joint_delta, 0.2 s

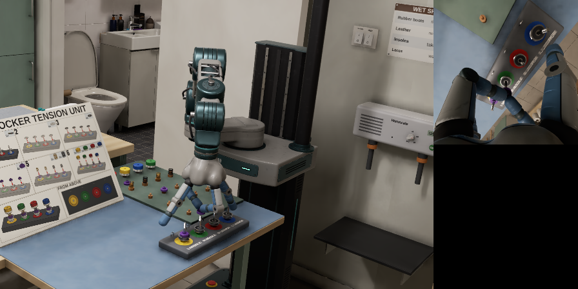R joints 27 -65 47 64 0 68 -37, 599 233 74, 1 0 -100, 26 96 0, 2, tips 0 -10 128, 107 0 151, 0 11 128, -114 0 147. Torso joints 586. Base. Camera 1753 1059 722, -78 -54 -31, -59 80 9

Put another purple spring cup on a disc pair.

R499501505501500494504498t500502498i500500500m500497497r500500499 B500500500
